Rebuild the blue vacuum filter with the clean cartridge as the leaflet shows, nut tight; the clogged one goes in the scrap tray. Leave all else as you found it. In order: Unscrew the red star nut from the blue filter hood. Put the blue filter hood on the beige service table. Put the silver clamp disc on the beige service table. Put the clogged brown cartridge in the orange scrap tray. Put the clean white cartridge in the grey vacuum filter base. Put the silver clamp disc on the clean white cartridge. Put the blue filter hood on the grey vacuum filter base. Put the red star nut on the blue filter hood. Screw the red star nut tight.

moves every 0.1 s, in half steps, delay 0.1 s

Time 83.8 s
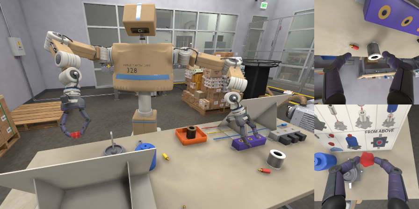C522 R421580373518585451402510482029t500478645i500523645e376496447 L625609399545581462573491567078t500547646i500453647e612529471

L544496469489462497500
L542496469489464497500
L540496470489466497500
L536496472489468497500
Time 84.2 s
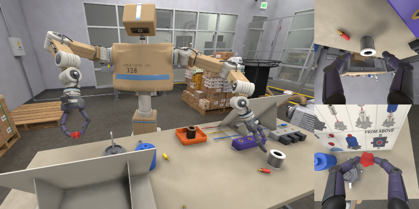C522 R421580373518585451402510482029t500478645i500523645e376496447 L635609392555578470552496585078t500547646i500453647e606533463

L528496481491476498500
L519494487495482497500
hold
L500494500
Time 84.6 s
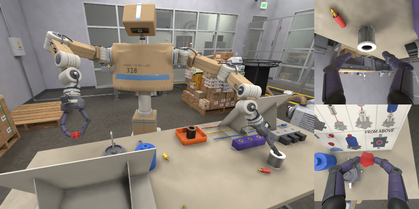C522 R421580373518585451402510482029t500478645i500523645e376496447 L641609387561576476537500593078t500547646i500453647e601534457

hold
hold
L503512503
L511528501498500500500
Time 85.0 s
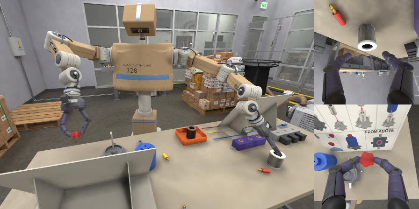C522 R421579373518585451402510482029t500478645i500523645e376496447 L641610387561576476537499593078t500547646i500453647e601535457

L512538499
L512540499
L510534500
L506524500
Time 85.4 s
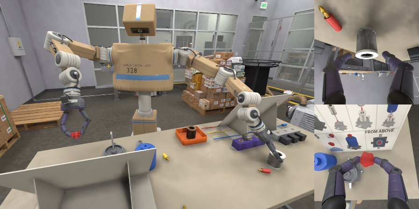C522 R421580373518585451402510482029t500478645i500523645e376496447 L644619386561576476537500593078t500547646i500453647e597539455

L501510504
hold
hold
hold
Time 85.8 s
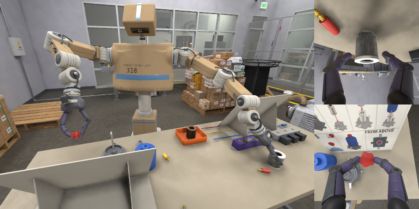C522 R421580373518585451402510482029t500478645i500523645e376496447 L645621386561576476537500593078t500547646i500453647e596540454

hold
hold
L499492504
hold
L497494505
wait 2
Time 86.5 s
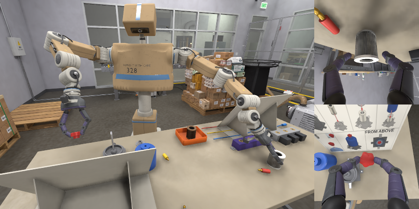C522 R421580373518585451402510482029t500478645i500523645e376496447 L645620386561576476537500593078t500547646i500453647e596540455

Lt500494500i500505500
hold
Li500505500
Lt500495500i500505500
Lt500495500i500505500
Li500505500
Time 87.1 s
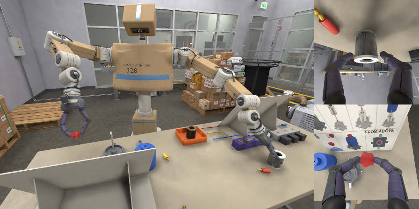C522 R421580373518585451402510482029t500478645i500523645e376496447 L645620386561576476537500593065t500540646i500459647e596540455

Lt500495500i500505500
Lt500495500i500505500
Lt500495500i500505500
Lt500497500
Lt500490498i500516497
Lt500483496i500527493
L497492503t500480495i500531491
L495476503t500478494i500531490
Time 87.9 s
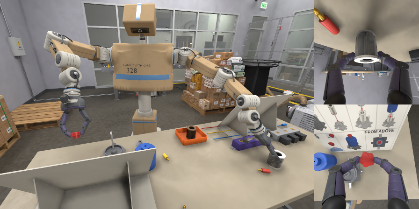C522 R421580373518585451402510482029t500478645i500523645e376496447 L645620386561576476537500593052t500534646i500466646e596540455

L489458505500502500500i500531491
L471454507500508500500
L451458508500516500500e527476518
L424466511500524500500e526478520
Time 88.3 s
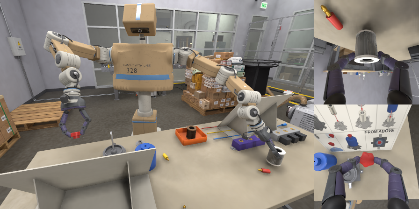C522 R421580373518585451402510482029t500478645i500523645e376496447 L641613387560575473541500591052t500534646i500466646e602535459

L402472512502530500500
L392478512502532500500
L389478511500534502500
L387478511500534502500
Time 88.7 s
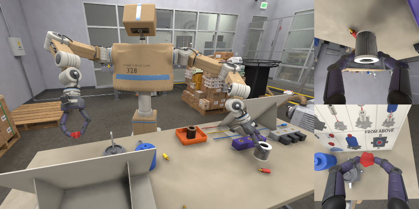C522 R421580373518585451402510482029t500478645i500523645e376496447 L621608388553575461560500580051t500534646i500466646e607533463

L387476511500534500500
L389478511500534500500
L389478511502536500500
L387476509502536501500e482502476
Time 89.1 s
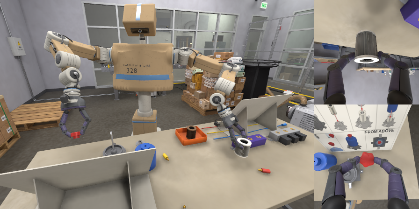C522 R421580373518585451402510482029t500478645i500523645e376496447 L597604390541575448578500563051t500534646i500466646e606534463

L389476509500534502500e476502471
L387476509500534500500e472502464
L385478510500534500500e466494455
L387476509500534500500e460478448
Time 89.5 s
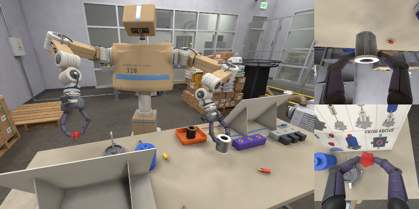C522 R421580373518585451402510482029t500478645i500523645e376496446 L574599391527575440591500541051t500534646i500466646e601533456

L389476511502534500500e459468444
L387476511502536500500e453458444
L391476510500534500500e450458448
L389476511500534500500e444452448
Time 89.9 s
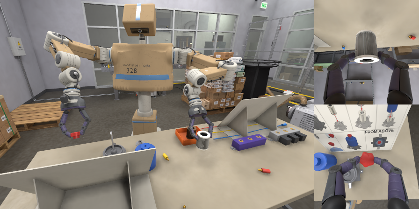C522 R421580373518585451402510482029t500478645i500523645e376496447 L550595392511575435599500516051t500534646i500466646e591525444

L392476512502534500500e441454455
L391476510502534501500e446464464
L389476511500534502500e448482472
L391476510500534500500e449492476
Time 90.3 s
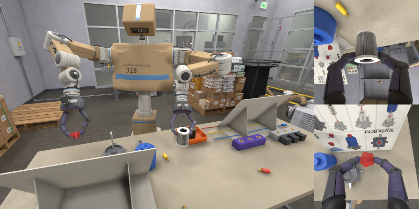C522 R421580373518585451402510482029t500478645i500523645e376496447 L527591393495576435600500492051t500534646i500466646e579518436

L391474510500536500500e452496481
L391476510500536502500e455498486
L393478510500534502500e455496484
L391474510500534502500e452500487
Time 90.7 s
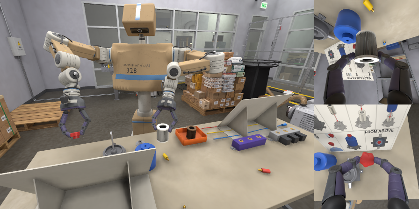C522 R421580373518585451402510482029t500478645i500523645e376496447 L503587395478576438594500466051t500534646i500466646e567517432

L393476510500534500500e452508487
L393476510500536500500e452504489
Rt500535483i500448463 L395476510500536502500e453498493
L391474510499536502500
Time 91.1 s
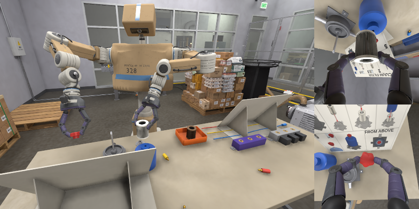C522 R421580373518585451402510482029t500478645i500523645e376496447 L479582396464576446583499444051t500534646i500466646e556516430

L395476510499534502500
L397476507499532502500
L407478507500530502500
L430482507500524500500
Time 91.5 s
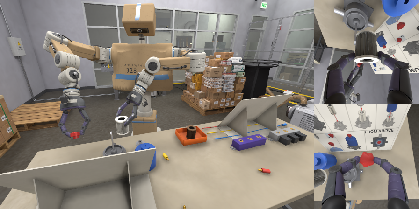C522 R421580373518585451402510482029t500477645i500523645e376496447 L456578398451576456567500425051t500534646i500466646e543516429

L454486505498516500500
L478492503499508502500
hold
hold
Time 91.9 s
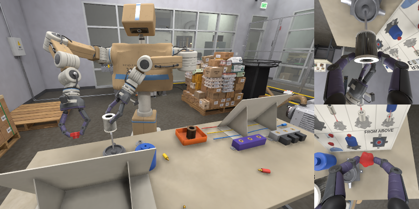C522 R420580373518585451402510482029t500477645i500523645e376496447 L447576398447576462558500419051t500534646i500466646e538515430

hold
hold
hold
L505498503
L507498502
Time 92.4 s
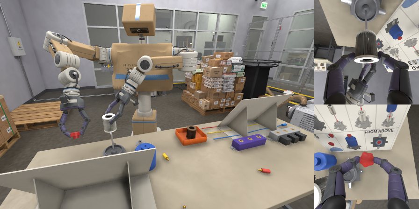C522 R420580373518585451402510482029t500477645i500523645e376496447 L447576398447575461559500419051t500534646i500466646e539515430

L507498502
L505498503
hold
hold
L500514502
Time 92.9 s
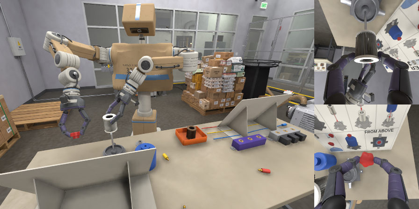C522 R420580373518585451402510482029t500477645i500523645e376496447 L448577398447575461559500419051t500534646i500466646e539516430

L500534502
L500556502
L502572501e497544505
L503584503e496550507
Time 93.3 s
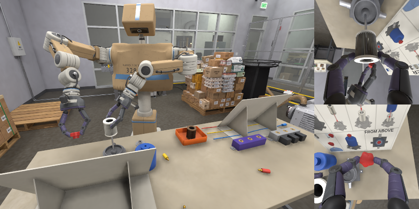C522 R420580373518585451402510482029t500477645i500523645e376496447 L447586398447576462559500419051t500534646i500466646e538523430

Rt500536481i500449464 L503584503e496550509
L505570503
L505554503
L503534503
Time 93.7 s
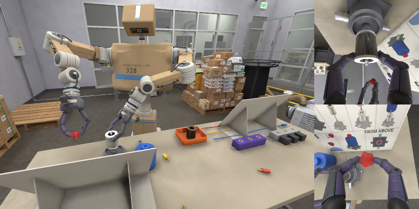C522 R420580373518585451402510482029t500477645i500523645e376496447 L447603398447576462559500419051t500534646i500466646e537532432

L503524503
L502520501
L503518503
L503510503
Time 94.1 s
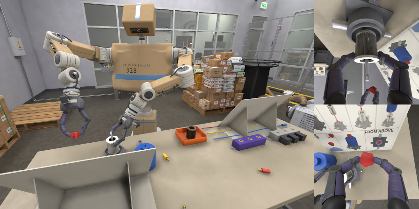C522 R420580373518585451402510482029t500477645i500523645e376496447 L447609398447575462559500419051t500534646i500466646e537535433

hold
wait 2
L502496501t500489498i500516497
Lt500501500i500501500
Lt500502500i500498500
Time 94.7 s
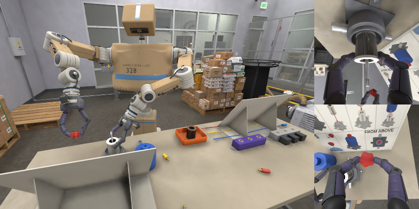C522 R420580373518585451402510482029t500477645i500523645e376496447 L447610398447575461559500419052t500534646i500465647e536536433

Lt500504500i500496500
Lt500510500i500490500
Lt500513500i500488500
Lt500509500i500492500
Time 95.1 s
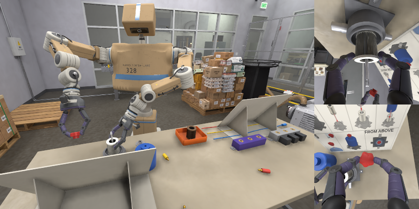C522 R420580373518585451402510482029t500477645i500523645e376496447 L447610398447575461559500419066t500541646i500459647e536536433

hold
hold
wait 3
L510478508t500487500i500512500
L518458514
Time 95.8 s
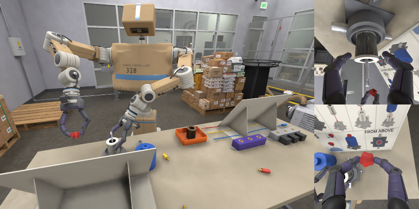C522 R420580373518585451402510482029t500477645i500523645e376496447 L447610398447575462559500419078t500547646i500454647e537535433

L528444520t500488500i500512500
L533442525t500498500i500503500
L539460532501500498500t500494499i500509498
L543488539t500495500i500505500
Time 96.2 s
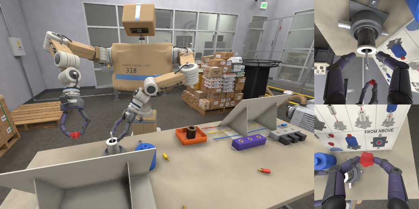C522 R421580373518585451402510482029t500477645i500523645e376496447 L453599402447575461559500419054t500535646i500465647e545529431

L551518549503500497500i500505500e537504501
L561540561503500495500t500495499i500508499
L566548566503500495500t500487497i500520495
L569552571505500495500t500500501i500500501
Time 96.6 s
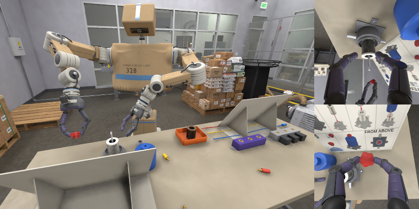C522 R420580373518585451402510482029t500477645i500523645e376496447 L464604413449577462559499419039t500528645i500473646e554533432

L569552569t500503501i500495501
L561548563503498497500
L547536550503498497500t500503500
L531524535501500498500
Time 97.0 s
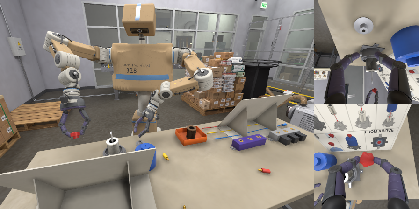C522 R421580373518585451402510482029t500477645i500523645e376496447 L478615427451580464560500420040t500529646i500472646e565540436

L517510518
hold
L500498502
hold
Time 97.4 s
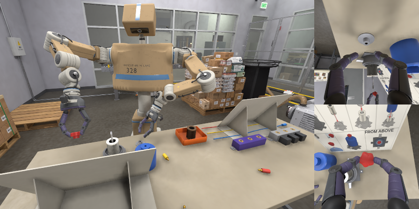C522 R421580373518585451402510482029t500477645i500523645e376496447 L481618430452580464559500420042t500529646i500471646e567542437

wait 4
L498498500
hold
L500498502
hold
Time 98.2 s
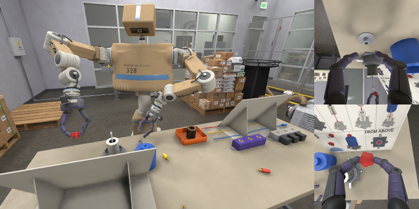C522 R421580373518585451402510482029t500477645i500523645e376496447 L480618430452580465559500420042t500529646i500471646e566542437

L500506500e493498498
L495522497
L493538496
L491546496
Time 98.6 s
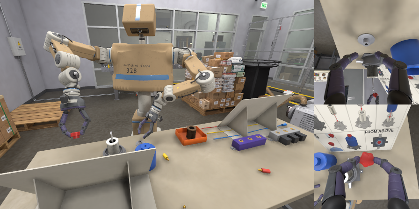C522 R421580373518585451402510482029t500477645i500523645e376496447 L479621429452580465559500420042t500529646i500471646e565544438

L490542494500500500500
L495534495
L498520499
hold
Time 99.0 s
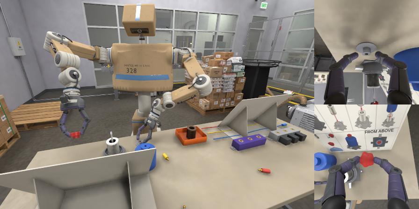C522 R421580373518585451402510482029t500477645i500523645e376496447 L478630428452581465559500420042t500529646i500471646e563548439

hold
hold
Lt500495500i500504500
hold
Li500504500
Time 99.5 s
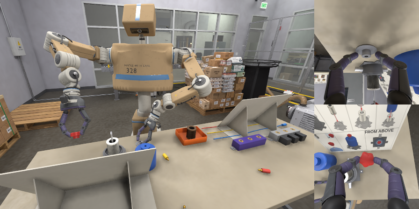C522 R421580373518585451402510482029t500477645i500523645e376496447 L478630428452580465559500420038t500527646i500473646e563548439

Lt500495500i500504500
Lt500495500i500504500
Ri500450465 Li500504500
Lt500495500i500504500
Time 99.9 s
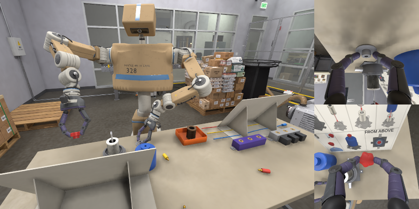C522 R421580373518585451402510482029t500477645i500523645e376496447 L478630428452580465559500420027t500521646i500477646e563548439

Lt500495500i500504500
Li500504500
Lt500499500i500500501
Lt500496498i500507498
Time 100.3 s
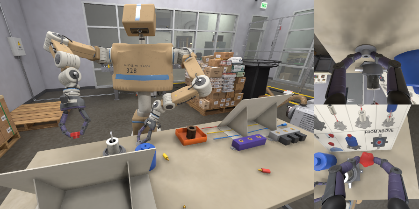C522 R421580373518585451402510482029t500477645i500523645e376496447 L478630428452580465559500420021t500517646i500480647e563548439

Lt500491496i500514494
Lt500487495i500520492
Lt500488495
L500486502t500488495
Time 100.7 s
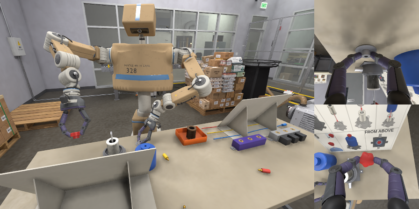C522 R421580373518585451402510482029t500477645i500523645e376496447 L478630428452580465559500420018t500516645i500482646e563548439

L498466500
L494442493e498464482
L488418484e489446474
L479402472e478434468
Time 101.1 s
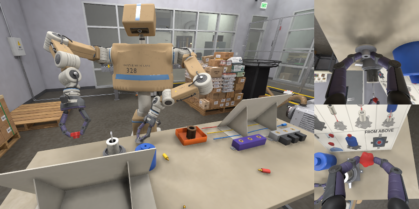C522 R421580373518585451402510482029t500477645i500523645e376496447 L476619426452580465559500420018t500516645i500482646e562542436

L472398464e470432470
L464402455e460428473
L454408448e453428477
L445416444
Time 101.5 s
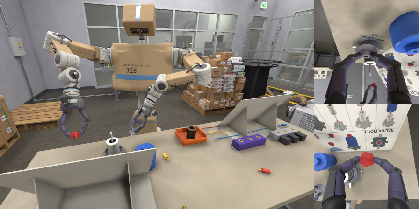C522 R421580373518585451402510482029t500477645i500523645e376496447 L469600416452580465559500420018t500516645i500482646e555527431

L438422441500502500500
L432438443500502500500
L428458444
L437478452
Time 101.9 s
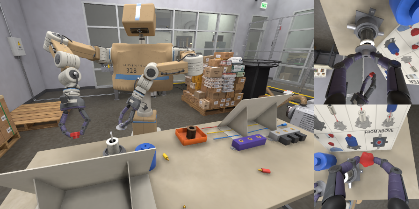C522 R421580373518585451402510482029t500477645i500523645e376496447 L455587404452581466559500419018t500516645i500482646e542519429

L450490465
L470496481
L490498492
hold
